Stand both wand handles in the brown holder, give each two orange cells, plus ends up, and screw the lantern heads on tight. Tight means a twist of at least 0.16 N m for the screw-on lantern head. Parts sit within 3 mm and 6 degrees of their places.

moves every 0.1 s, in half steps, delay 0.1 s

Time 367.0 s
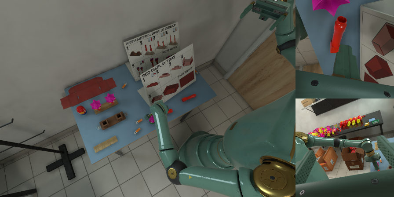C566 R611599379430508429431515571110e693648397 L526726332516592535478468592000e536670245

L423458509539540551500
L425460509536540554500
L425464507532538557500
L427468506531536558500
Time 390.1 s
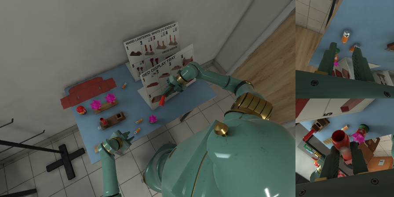C566 R528701348439573467578562494021e630671344 L480733293544579543429500571030e476686200

R393488466545452530500
R393492466545452530500
R395496466545452530500
R394500464547452529500
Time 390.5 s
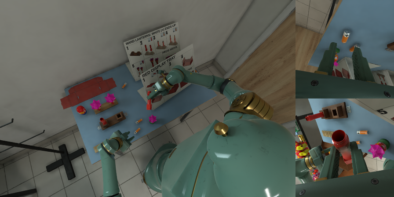C566 R506699341436570469557571540021e612676349 L480733293544579543429500571030e476686200

R394504464549452531500
R395510466552452532500
R397516465554450531500
R399526466558450530500
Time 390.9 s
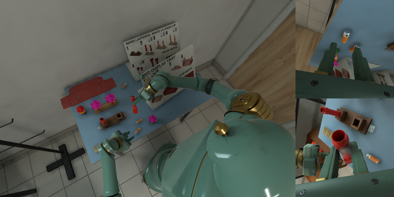C566 R483700333432566469521558579021e592677350 L480733293544579543429500571030e476686200

R404536469560450532500
R418548473558450532500
R435556478553454529500
R460552487538470520500
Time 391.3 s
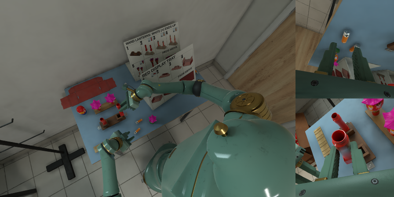C566 R463707327428563471479520596021e575677347 L480733293544579543429500571030e476686200

R481542493520486511500
R495524497508494504500
R500508500
hold
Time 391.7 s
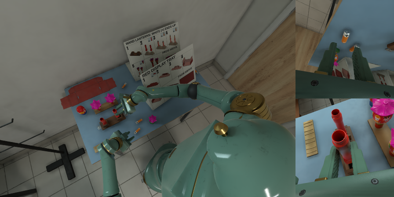C566 R457716325426561472464500593021e570678343 L480733293544579543429500571030e476686200

hold
R506506505498502501500
R512514511496504501500
R511516509
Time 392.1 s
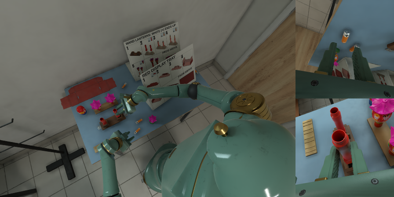C566 R458717326426561472465501594021e571678343 L480733293544579543429500571030e476686200

R505518503
R499518498
R499518498
R502520499
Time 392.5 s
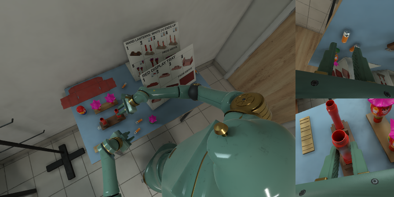C566 R459721327426561472466501594021e572679342 L480733293544579543429500571030e476686200

R502526499
R499532498
R502524499
R502512499
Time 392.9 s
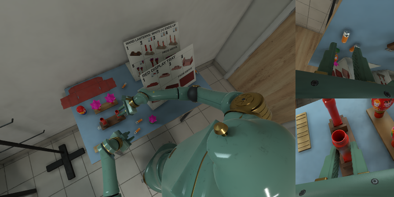C566 R459726327426561472466501594021e571681341 L480733293544579543429500571030e476686200

hold
hold
R502500499500500500521 L510522512
R502496499 L520544523
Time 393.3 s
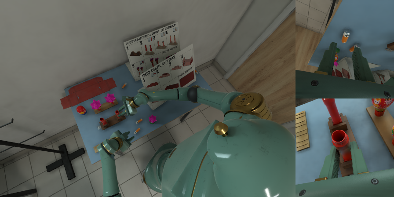C566 R459727327425560472466501594022e571681340 L480733293543579543429500571030e476686200

R505480503e509502503 L526554530500498500500
R510460505 L525552528
R521436508 L522542523
R527414513 L516530516
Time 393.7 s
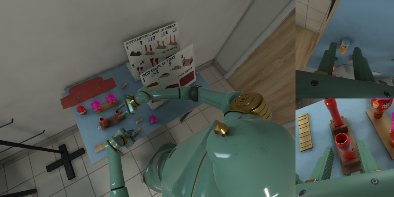C566 R461722327425560472466501594042e573681341 L485745299544579543429501570030e481689206

R534406516 L509516510
R542404520 L503504503501500502471
R549406522502498499500
R553408528504496501500 L503498501
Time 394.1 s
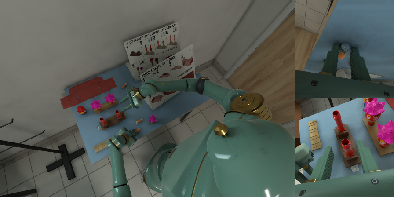C566 R469702331425561473466500594042e581675350 L486748301543579544429500570014e483690209

R560414532509490501500 L503478501
R565420534515486500500 L499450503503502501500
R573430538519482500500 L490424509517520514500
R580440542523480501500 L484410516532538530500
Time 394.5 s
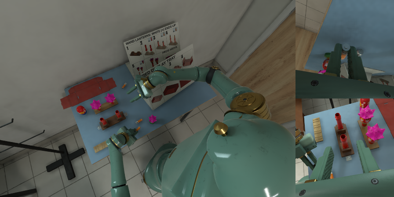C566 R482684338427563473459492591042e592665360 L486741301543579544430497572013e481689208

R588456546528476502500 L481410521542552541500
R593474551532470501500 L480420523546558546500
R594502552534466500500 L479432526545558551500
R589528550534466502500 L477440526546558553500
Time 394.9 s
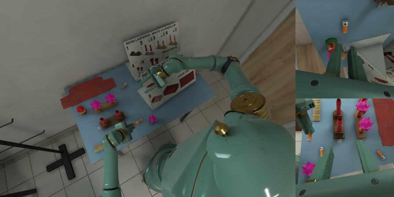C566 R501677348431568474444472578042e608652366 L482723306537577552470457585013e472684206

R576558541532468501500 L479446526544558555500
R563580533529470499500 L477452526543556558500
R543588522523476499500 L477458528539554559500
R528584514515484500500 L477460526538554561500
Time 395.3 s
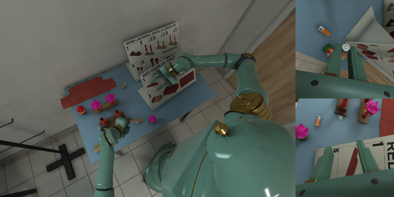C566 R516690356436573475429457555042e622644365 L477712312531573561528432567013e465678207

R514566506508492500500 L479464526539554563500
R506542500 L479468526537554564500
R501520497 L480474523533552567500
R500506500 L479480521532550570500
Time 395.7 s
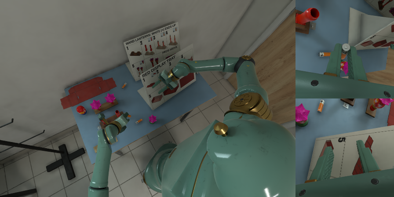C566 R518703357438574476426454549042e623647363 L472704318524568569578445528013e460672208

L483488520532548568500
L484496517528544564500
L489506512520534552500
L494512506513522536500
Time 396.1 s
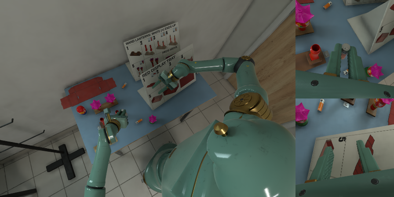C566 R518703357438574476426454549042e623648363 L469703322517563576599487489013e456668209

L497508503508512518500
hold
hold
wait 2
L480502504499500503500
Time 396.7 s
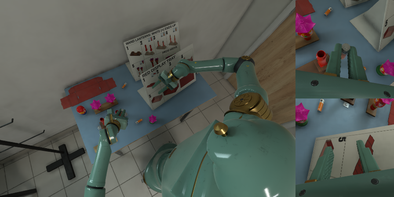C566 R518703357438574476426454549042e623648363 L468704323515561578598500481013e456668209

L459504511
L454506512497500503500
L457510511
L471514509499500503500
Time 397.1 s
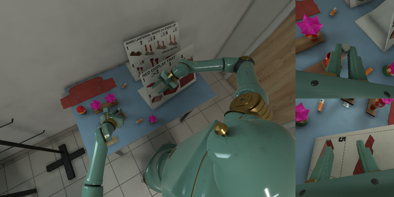C566 R518703357438574476426454549042e623648363 L461705324514563577598501481013e455666211

L485516505
L494518502
L497518499
L499518498
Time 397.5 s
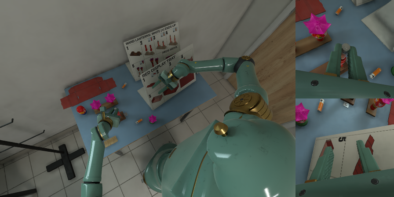C566 R518703357438574476426454549042e623648363 L457709326514563576598502481013e456666213

L502520499
L502524499
L502524499
L500514500
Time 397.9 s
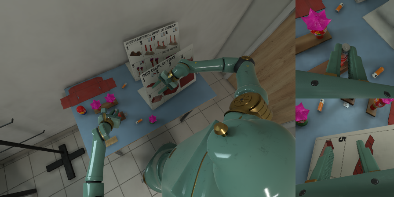C566 R518703357438574476426454549042e623648363 L457713326514563576598502481013e457668213

L500504500
hold
hold
L501500497500500500517
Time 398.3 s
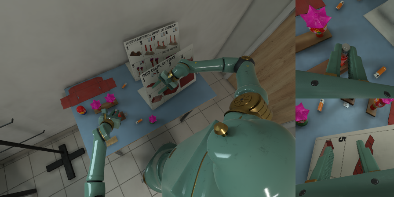C566 R518703357438574476426454549042e623648363 L457715326514563576598502481013e458668214

hold
hold
hold
L501492497498496492500
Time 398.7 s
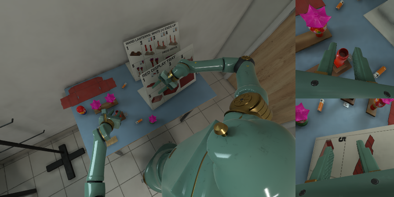C566 R518703357438574476426454549042e623648363 L457715326514563576598502481030e458668213

L505482490492486480500
L512478484482474464500
L519486481473464446500
L526496482468456437500
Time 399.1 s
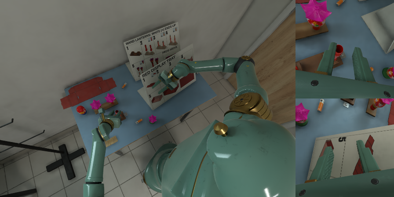C566 R518703357438574476426454549042e623648363 L459712323516567573598482495030e457668212

L529504480463450436500
L534510481461448437500
L534512481460446439500
L532518482457446442500
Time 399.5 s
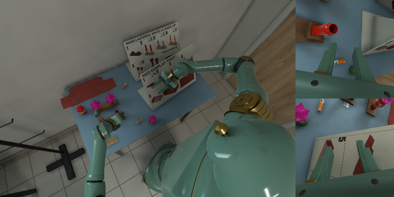C566 R518703357438574476426454549042e623648363 L465714319525575562573444539030e458668214

L533520485456444445500
L535524485455442449500
L535528485453442452500
L533530485452440454500
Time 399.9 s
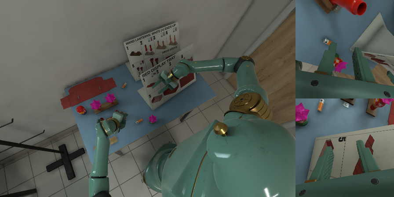C566 R518703357438574476426454549042e623648363 L472719316532581549523444579030e460671217

L534532487451438457500
L532536488448438462500
L530540489449440464500
L525540492458450471500
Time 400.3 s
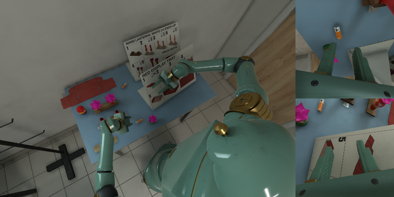C566 R518703357438574476426454549042e623648363 L479726313539585535469477592030e465674222

L518536497469464480500
L510524499480480489500
L504510499491492497500
hold
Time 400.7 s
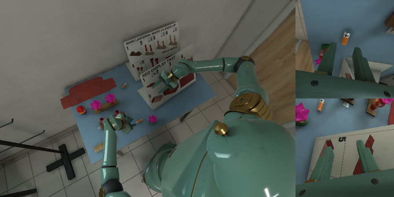C566 R518703357438574476426454549042e623648363 L482733312543586527446500584030e469676227

hold
hold
hold
L509522508
L517546516502498499500
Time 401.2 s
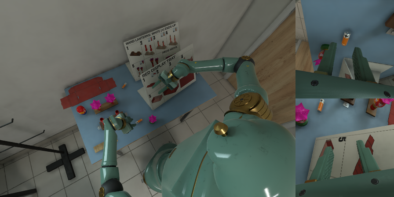C566 R518703357438574476426454549042e623648363 L482733313542587527446500584030e469676227

L522556518
L522554518
L519544515
L516532510
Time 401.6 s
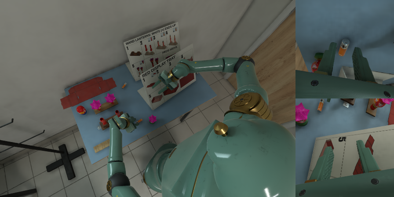C566 R518703357438574476426454549042e623648363 L487745317542586527446500584030e476678233

L509516503
L502506499500500500470
hold
L502504499498500501500
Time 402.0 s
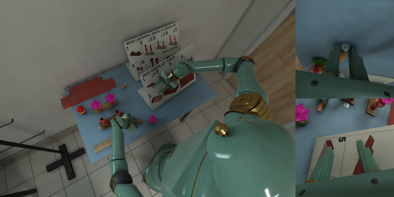C566 R518703357438574476426454549042e623648363 L488748317542586528446500584013e478679235

hold
L504500499
L501478497
L497452499503504501500
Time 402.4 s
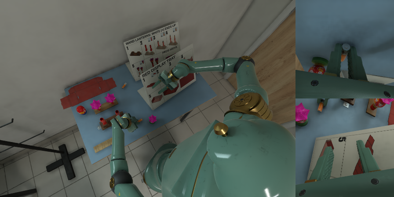C566 R518703357438574476426454549042e623648363 L488748317542587527445500584013e478679235

L488424502519520509500e470492472
L482410503537538518500
L478412505548550527500
L477422507552556532500
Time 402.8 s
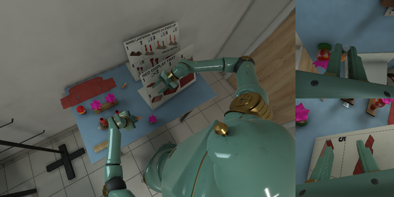C566 R518703357438574476426454549042e623648363 L485731318539585535463480591013e472677229

L475432508554558538500
L475440506554558540500
L475446506554554544500
L473450506552552547500
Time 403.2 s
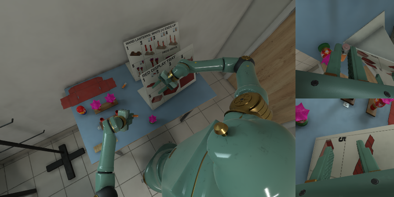C566 R518703357438574476426454549042e623648363 L480717320535579550513443581013e465674221

L475456506551552549500
L475462506548550552500
L475466506547546557500
L475470508546544559500
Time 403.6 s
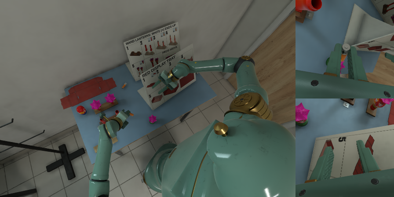C566 R518703357438574476426454549042e623648363 L475708321529570565562434543013e460671214

L477474507544542562500
L478478505543540564500
L480488504541538565500
L482496503537534564500
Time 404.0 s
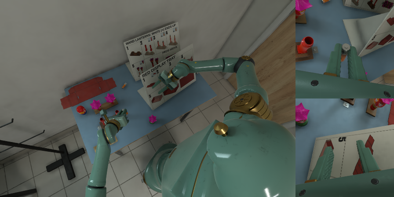C566 R518703357438574476426454549042e623648363 L470703323521559578594465501013e457669209

L486506502528524550500
L492510502520516536500
L496508501510506518500
L500504500504502505500
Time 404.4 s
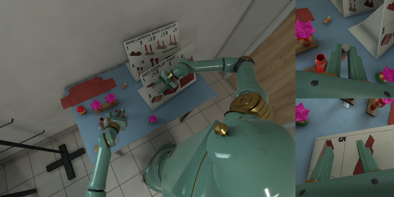C566 R518703357438574476426454549042e623648363 L467705323517550585598499481013e457669206

hold
hold
L482500503496500501500
L463502509494500502500
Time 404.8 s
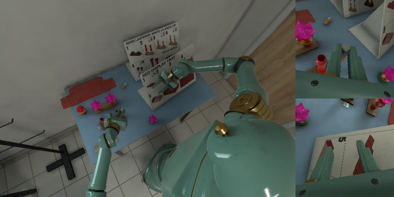C566 R518703357438574476426454549042e623648363 L467705323517550585598500481013e458670205

L455506512494500502500
L459510511494500502500
L475514506
L488516502498500501500
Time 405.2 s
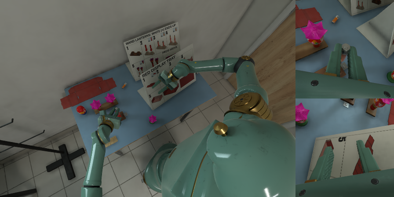C566 R518703357438574476426454549042e623648363 L458707326516554583598501481013e455666209

L496516499
L498516501
L500518500
L500520500
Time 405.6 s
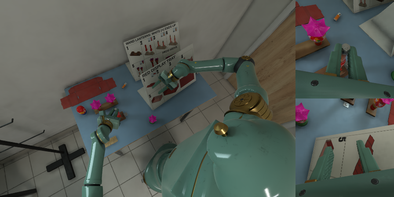C566 R518703357438574476426454549042e623648363 L457710326516554583598501481013e456667211

L502522499
L502522499
L499516498
L500504500
